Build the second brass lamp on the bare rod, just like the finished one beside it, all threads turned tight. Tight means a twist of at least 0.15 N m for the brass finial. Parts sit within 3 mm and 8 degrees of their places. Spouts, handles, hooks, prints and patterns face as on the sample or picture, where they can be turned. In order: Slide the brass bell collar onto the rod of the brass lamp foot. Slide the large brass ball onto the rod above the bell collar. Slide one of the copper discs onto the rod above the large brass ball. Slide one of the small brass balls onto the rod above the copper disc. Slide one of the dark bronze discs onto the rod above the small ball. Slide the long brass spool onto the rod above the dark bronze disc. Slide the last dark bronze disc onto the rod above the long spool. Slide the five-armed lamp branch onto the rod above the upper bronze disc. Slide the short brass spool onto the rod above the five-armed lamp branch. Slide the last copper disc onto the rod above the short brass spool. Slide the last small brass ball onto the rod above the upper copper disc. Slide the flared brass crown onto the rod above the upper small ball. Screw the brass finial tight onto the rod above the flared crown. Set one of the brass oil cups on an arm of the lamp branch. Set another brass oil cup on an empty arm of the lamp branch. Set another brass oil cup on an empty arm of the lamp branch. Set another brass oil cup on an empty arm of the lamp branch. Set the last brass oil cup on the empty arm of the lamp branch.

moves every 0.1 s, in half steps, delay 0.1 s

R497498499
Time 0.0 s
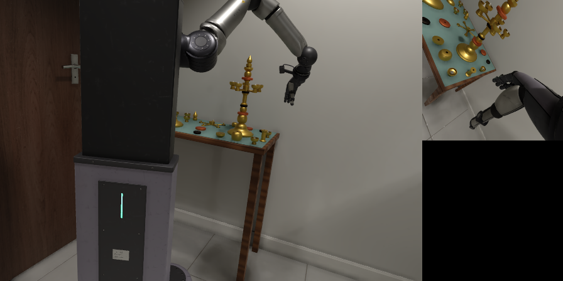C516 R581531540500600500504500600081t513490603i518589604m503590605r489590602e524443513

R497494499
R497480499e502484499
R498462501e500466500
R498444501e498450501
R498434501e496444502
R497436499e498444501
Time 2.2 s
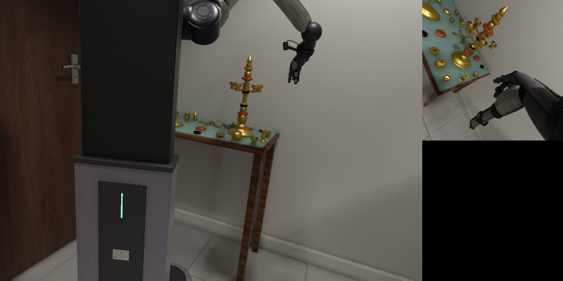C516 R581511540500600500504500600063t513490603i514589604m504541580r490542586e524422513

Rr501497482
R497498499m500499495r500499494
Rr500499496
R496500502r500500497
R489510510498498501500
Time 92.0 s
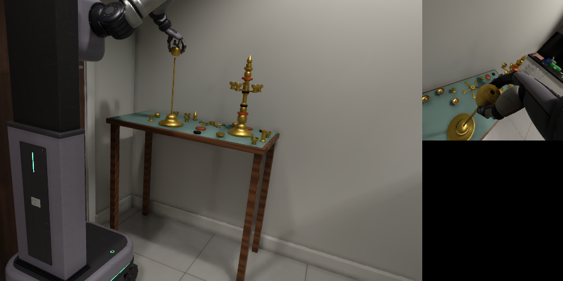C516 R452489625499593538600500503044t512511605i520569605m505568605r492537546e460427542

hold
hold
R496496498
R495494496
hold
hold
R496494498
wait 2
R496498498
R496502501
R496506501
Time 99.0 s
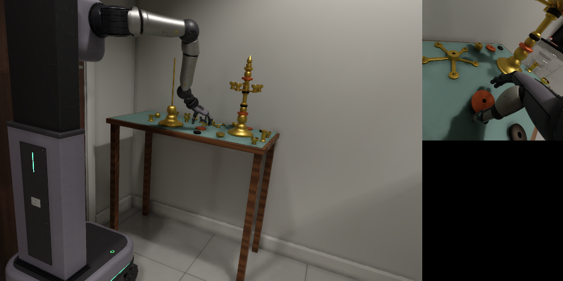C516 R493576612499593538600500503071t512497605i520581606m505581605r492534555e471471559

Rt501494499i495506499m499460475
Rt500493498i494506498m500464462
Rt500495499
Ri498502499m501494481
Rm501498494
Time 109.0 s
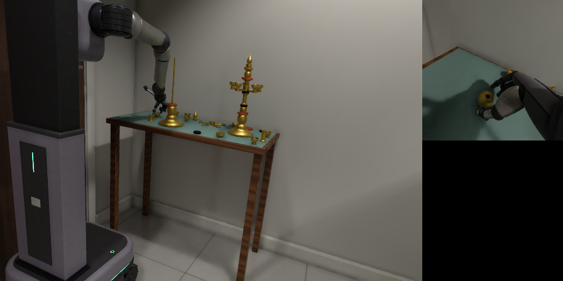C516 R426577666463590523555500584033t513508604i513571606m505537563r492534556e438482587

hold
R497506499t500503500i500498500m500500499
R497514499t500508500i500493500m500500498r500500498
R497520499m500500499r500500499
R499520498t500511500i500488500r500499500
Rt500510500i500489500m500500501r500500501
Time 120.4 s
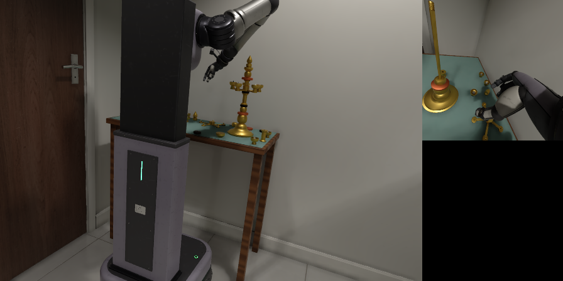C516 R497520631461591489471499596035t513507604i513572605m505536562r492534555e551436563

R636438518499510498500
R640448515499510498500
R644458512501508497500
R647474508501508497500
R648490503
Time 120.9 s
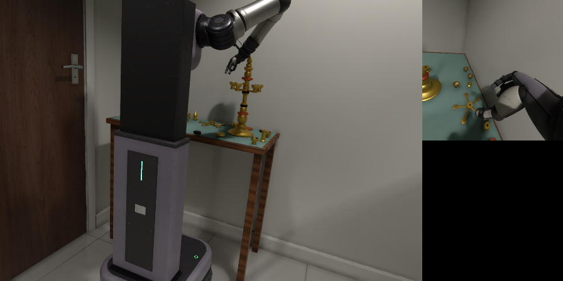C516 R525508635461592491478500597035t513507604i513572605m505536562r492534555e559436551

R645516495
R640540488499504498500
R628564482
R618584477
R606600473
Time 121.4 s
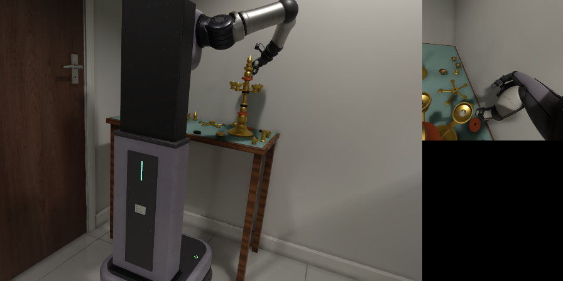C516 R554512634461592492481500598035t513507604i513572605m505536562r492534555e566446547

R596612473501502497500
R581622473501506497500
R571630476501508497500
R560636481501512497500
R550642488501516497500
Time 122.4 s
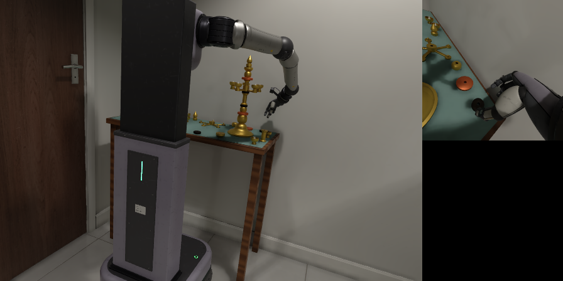C516 R580563629462592499499500600035t513507604i513572605m505536562r492534555e568481555

R489578515502522499500
R492546510502514499500
R493522505
hold
hold
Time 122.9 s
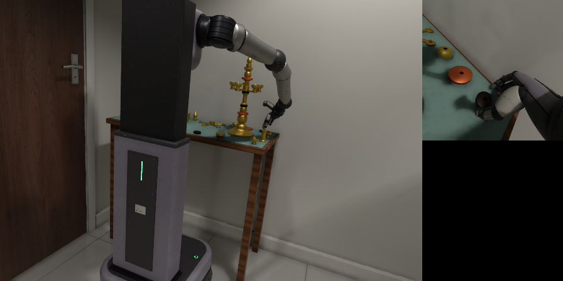C516 R579578633463593505514500599035t513507604i513572605m505536562r492534555e564492558

hold
hold
R498508501t500504500i500497500
R496518501t500509500i500492500m500500499r500500499
R494524502m500500501r500500501
R496524501t500511500i500488500m500500501
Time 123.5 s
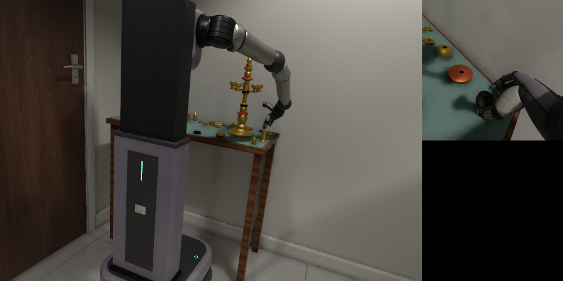C516 R579580633463593506514499599030t513510604i513569605m505536562r492534555e563493559

R497516499t500504500i500494500r500500501
Rt500504499i500495499m500500499r500500499
Rt500510498i501491498m500500497r500500497
Rt500514497i502486497
Rm500500497r500500498
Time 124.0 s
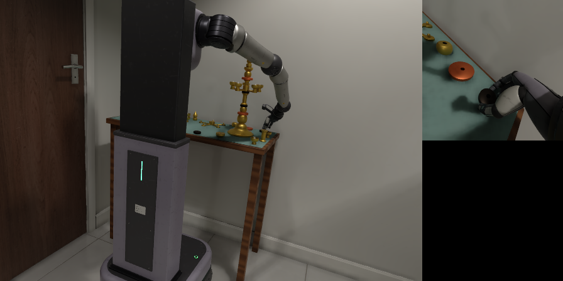C516 R579582633463593506514499599021t513516604i513562605m505536562r492534555e561496560

Rt500516497i502485497m500500497r500500498
Rr500500498
Rm500500497r500500498
R497500499r500500498
R501476497500496500500
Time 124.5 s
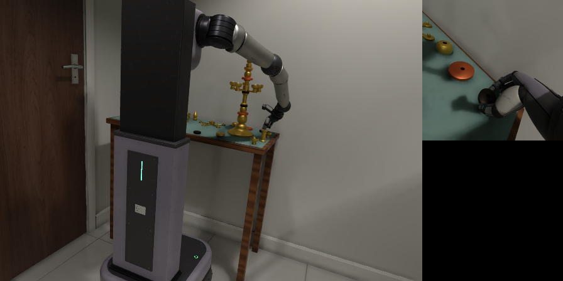C516 R579582633463593506514500599020t514516604i514561605m505536557r492534551e561496560

R505446494500492500500m500500498r500500498
R513406486500482500500
R516378474500476500500
R510360472500476500500i501485496m500501498r500501498
R502352474500482500500
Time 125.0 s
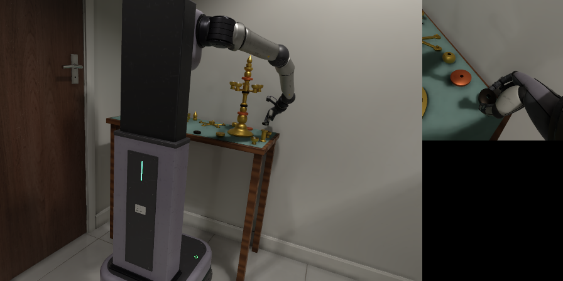C516 R581568630463593502505500600020t512517604i514561605m505536554r492534549e566486557

R487350482
R476350487
R463352492t502516497r500501500
R452354497
R439360503
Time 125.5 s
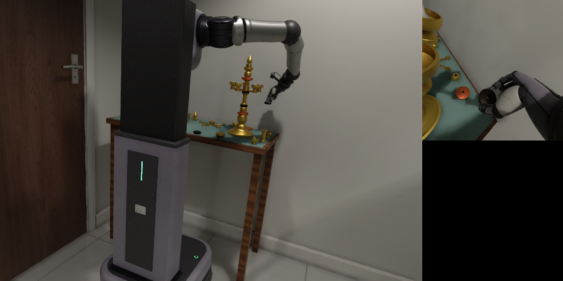C516 R578539628463593500499500600020t512517604i513561605m505537553r492536547e571464547

R426366510498502501500
R413374511
R403382514500502500500
R392392516500504500500
R385402516500504500500t503516496
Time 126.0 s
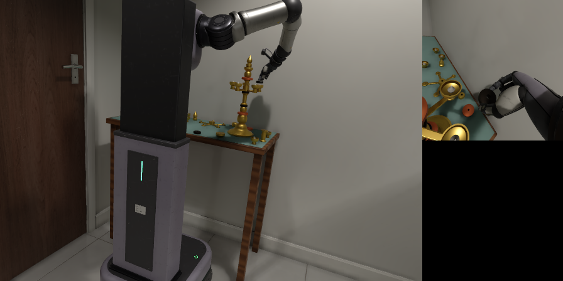C516 R562514630463593500500500600020t512517604i513561605m505537553r492536547e567445541

R377410515500506500500
R371418514500508500500
R368424513500512500500
R367430512500514500500
R373436510500514500500
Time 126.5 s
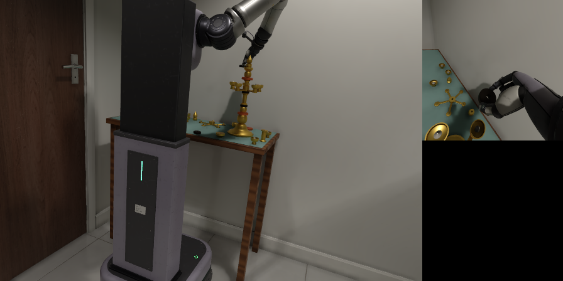C516 R538497633463593502506500600020t513517604i513561605m505537553r492536547e555427541

R384444507500512500500
R406454504500510500500
R429462503
R455476502
R478486500501502502500
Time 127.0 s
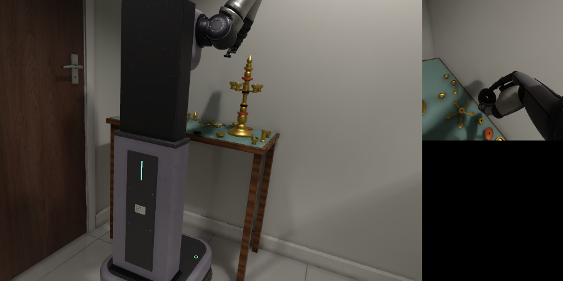C516 R518487634463593505513500599020t514517604i513561605m505537553r492536547e538414543

R490494500
hold
hold
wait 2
B500501500
B496506500
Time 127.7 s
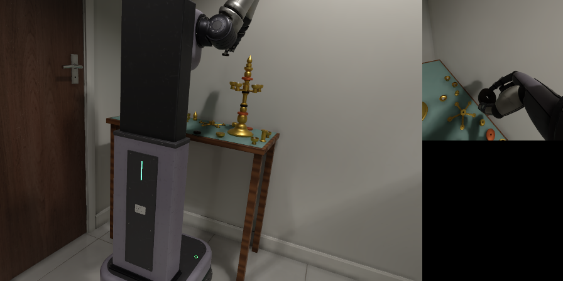C516 R516486634463593506514500599020t514517604i513561605m505537553r492536547e536413543

B490515500
R492496498499500498500 B484526500
B478536500
R489496498 B473545500
B470550500
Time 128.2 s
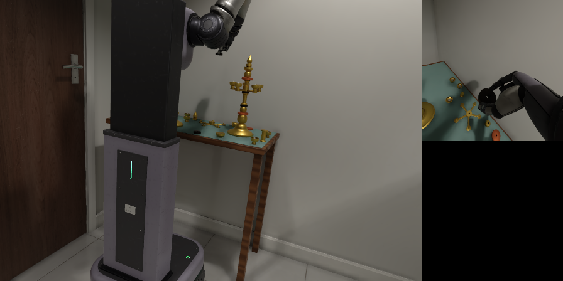C516 R505486633463593505514500599020t514517604i513561605m505537553r492536547e524412541

B468553500
B467553499
B468552499
B471548500
B475542500
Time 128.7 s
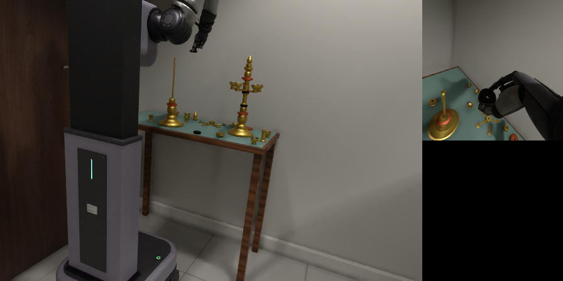C516 R472486627463593505514500599020t514517604i513561605m505537553r492536547e491413536

B480534500
B485524500
B492513500
hold
hold
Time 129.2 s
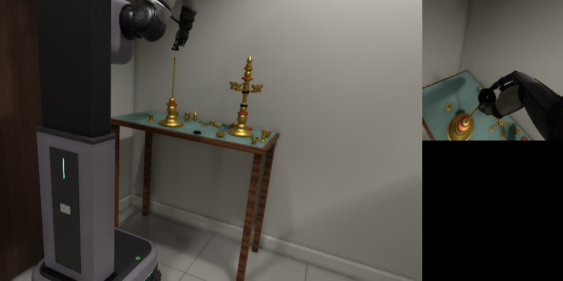C516 R452486624463593505514500599020t514517604i513561605m505537553r492536547e472412533

hold
hold
hold
hold
hold
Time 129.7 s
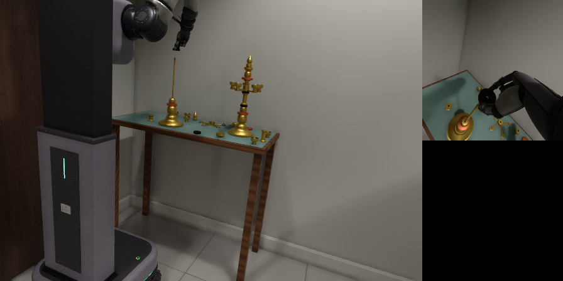C516 R453486625463593505514500599020t514517604i513561605m505537553r492536547e473413533

hold
Rt501515497
hold
hold
R496512501
R494528502
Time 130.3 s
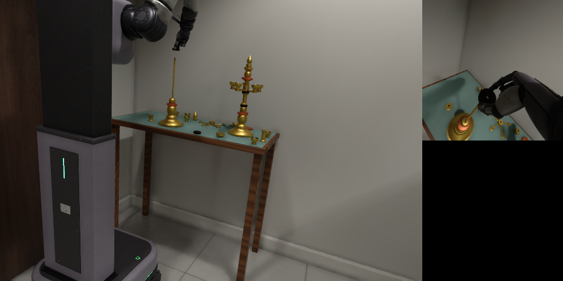C516 R453486625463593505514500599020t513517604i513561605m505537553r492536547e472413533

R494540502
R494542502500502500500
R496536501
R497532499
R497536499
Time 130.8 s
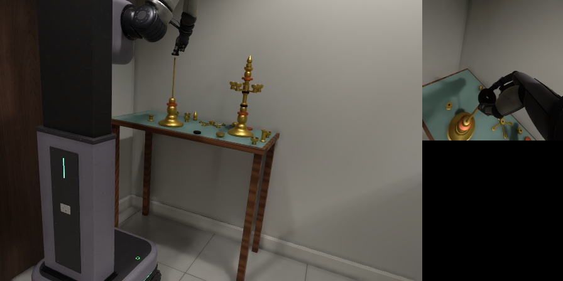C516 R452493625463593505514500599020t513517604i513561605m505537553r492536547e474414536

R497546499
R497570499
R499598498
R499622498
R499636498
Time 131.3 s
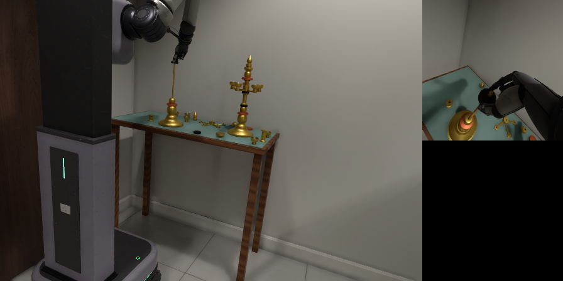C516 R452504625463593505515500599020t513517604i513561605m505537553r492536547e477418542

R497644499
R497644499
R499636498
R499622498t501513497i501487497
R499596498t500506499i500495499
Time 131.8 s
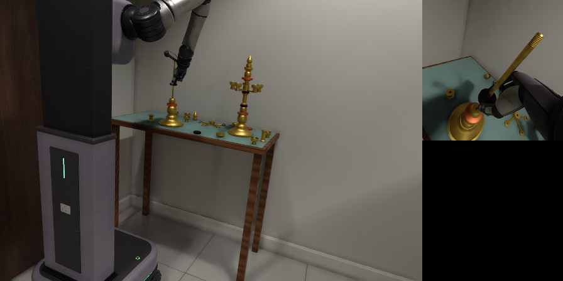C516 R452532625463593505514500599020t513517604i513561605m505537553r492536547e484435556

R499568498t500499500i500501500
R499538498t500498500i500502500
Rt500497500i500503500
Rt500496500i500504500
Rt500496500i500504500m500499503r500499503
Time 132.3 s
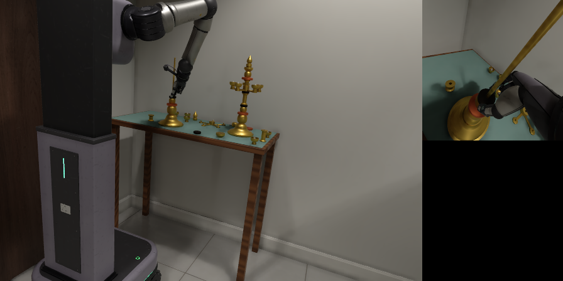C516 R453546625463593505515500599024t513514604i513563605m505537553r492536547e487446561

R497500499i500503500m500499506r500499504
Ri500502500m500499506r500499504
R499498498i500502500m500500505r500499505
R516494491500502500500t499499500i500502500m500500504r500499504
R541488482500506500500r500499503
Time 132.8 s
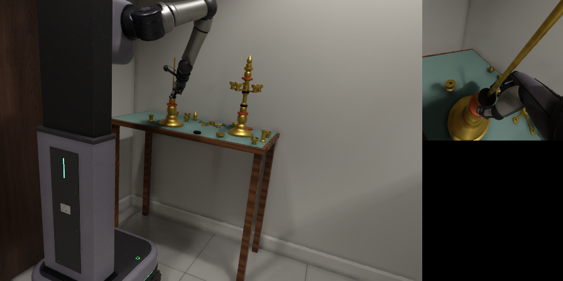C516 R453546625463593505515500599029t513510604i513568605m505536559r492534552e487446561

R572486467500510500500r500500502
R599488453500516500500
R617492444500520500500
R622496437500524500500
R623502435500528500500
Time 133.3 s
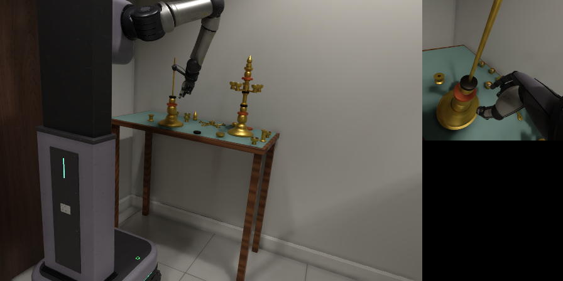C516 R467544619463593508522500597030t512510604i513569605m505536562r492534555e496445550

R621508433500532500500
R620518431500536500500
R619528430500540500500
R617540431500544500500
R614546433500546500500
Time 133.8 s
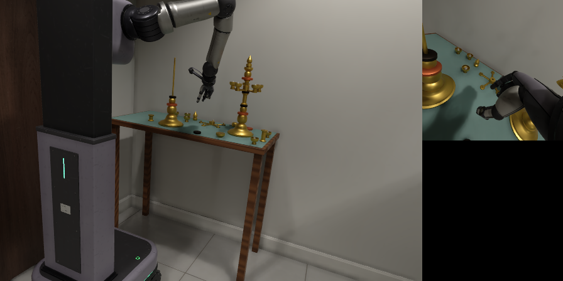C516 R492547606466592517543500590030t512510604i513569605m505536562r492534556e505448532

R613550434500542500500
R616548436500538500500
R622540440500530500500
R626532447500522500500
R629520452500516500500
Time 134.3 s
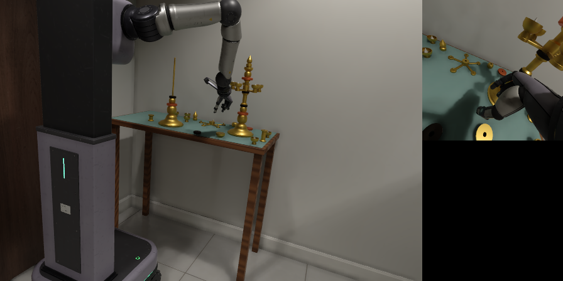C516 R516556593471592526566500575030t512510604i513569605m505536562r492534556e509457519

R633512457499512498500
R635506460499512498500
R637504463499512498500
R637506466500514500500
R638508468500516500500
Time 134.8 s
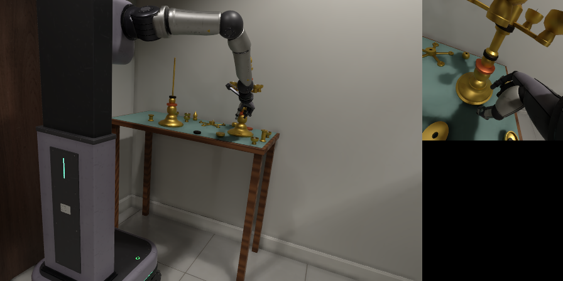C516 R543559585473592528573500568030t512510604i513569605m505536562r492534556e510469509

R624520472502516499500
R606536480502514499500
R573550486502510499500
R543554492
R519542496
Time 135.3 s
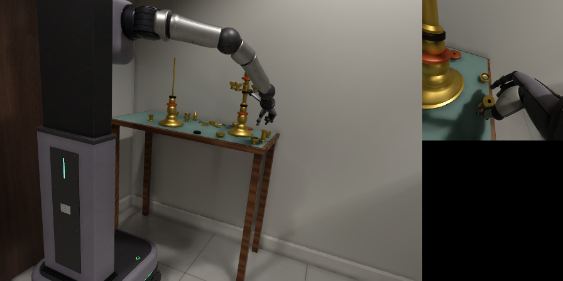C516 R567564580476592530579501561030t512510604i513569605m505536562r492534556e510482516

R506524498
R501508497499502498500
hold
R497500499
hold
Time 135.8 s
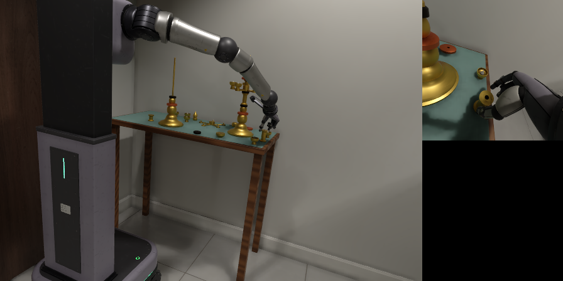C516 R570570580477592531580500560030t512510604i513569605m505536562r492534556e509488520

Rt500502500i500498500
R496504501t500503500i500497500
R496514501t500501500i500499500
R494520499t500505500i500495500
R494522499i500495500
R496516498i500495500
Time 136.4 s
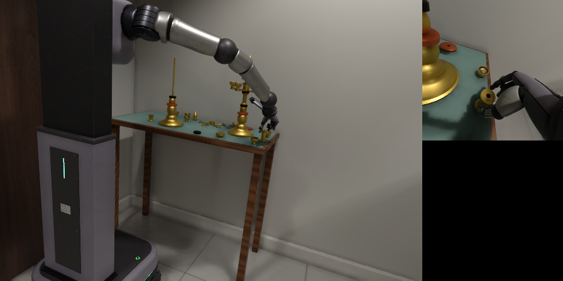C516 R569572580477592531580500560027t513512604i513566605m505536562r492534556e509490521

R496510501t500504500i500495500
Rt500504500i500495500
Rt500504500i500495500
Rt500504500i500495500
Rt500504500i500495500
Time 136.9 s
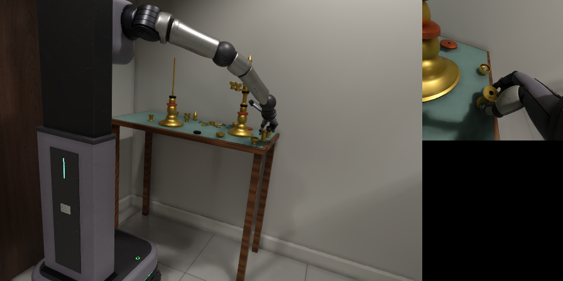C516 R569574580477592531580500560016t513518604i513558605m505536562r492534556e508492522

Rt500504500i500495500
Rt500504500i500499500
Rt500504500i500501500
Rt500501500i500497500
Rt500507498i501490498m500500499r500500499
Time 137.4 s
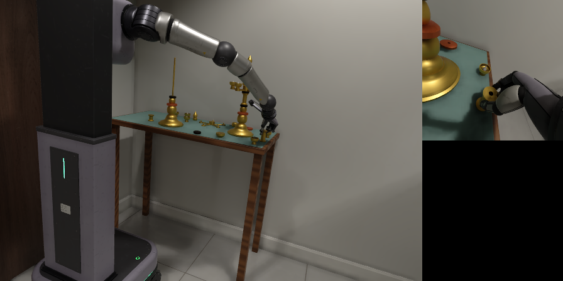C516 R569574580477592531580500560010t513523605i513555606m505536562r492534556e508492522

Rt501513496i502484495m500500497r500500497
Rt502517494i503483493
R500496500i503484494m500500497
Rt502518494i503484494m500500497r500500498
Rr500500498
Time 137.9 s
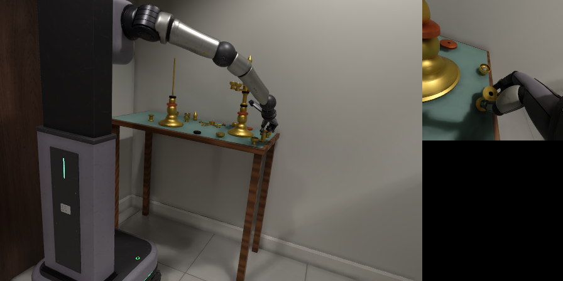C516 R569575580477592531580500560008t513524604i513552605m505536559r492534553e508492522

R498496501m500500497r500500498
hold
Rm500500498r500500498
hold
R491492501502502499500t502517495m500501498r500500498
R469482507502510499500
R445472512500518500500
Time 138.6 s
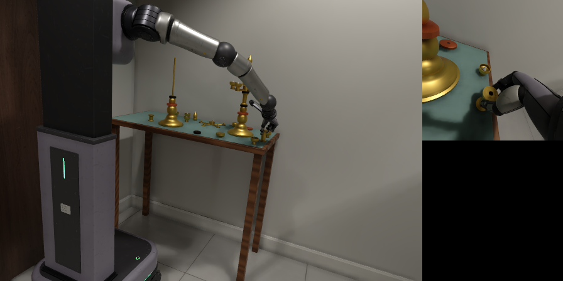C516 R569574580477592531580500560008t513524604i514552605m506537554r492534549e508492522

R419470517500524500500r500501499
R403470518501528502500
R393470521503530501500
R378466521503536501500
R367458519500542500500r500501499e499416516
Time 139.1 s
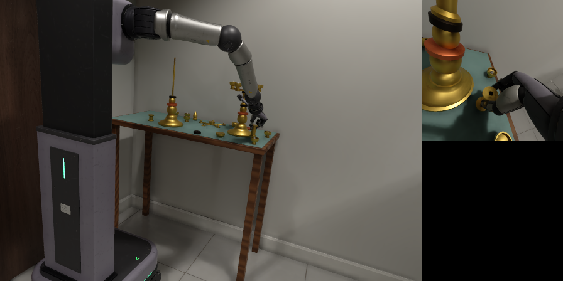C516 R555570584482592535588500547008t513524604i514552605m506537553r492535548e511477515

R362448515498546501500
R361438511498548501500
R363426510497548499500
R369416511497546499500
R374406515497542499500
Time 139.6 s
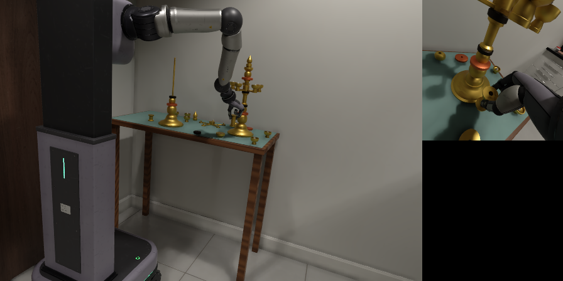C516 R529560588493592540598500517008t513524604i514552605m506537553r492536547e510463518

R382398516498540501500e485450537
R390390520498538501500e481446543
R398382522500534500500e475442544
R408376529500530500500e470436545
R417370535500526500500e464432542
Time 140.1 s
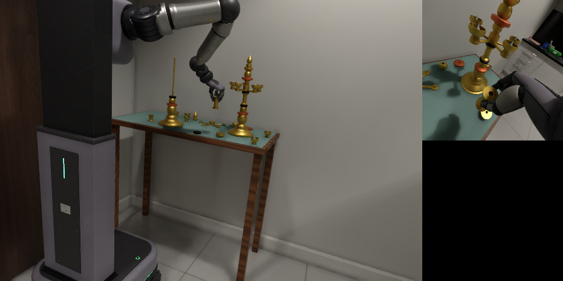C516 R507540591504592539599500489008t513524604i514552605m506537553r492536547e507452526

R426366544498524501500e461434539
R432366550500520500500
R438366555500518500500
R439368559500516500500
R437370563500514500500t503518494
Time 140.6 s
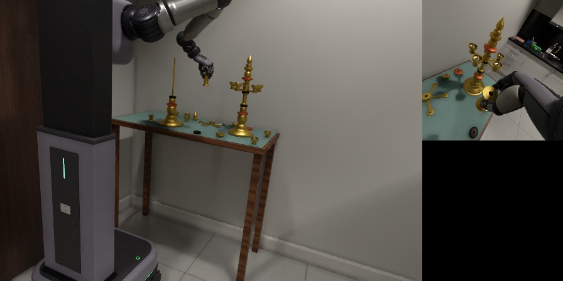C516 R493514599511592538596499472008t513524604i514552605m506537553r492536547e499438534

R429376566500514500500
R416388568500516500500
R401404568501518502500
R386422567501522502500t502517495
R375442562501524502500
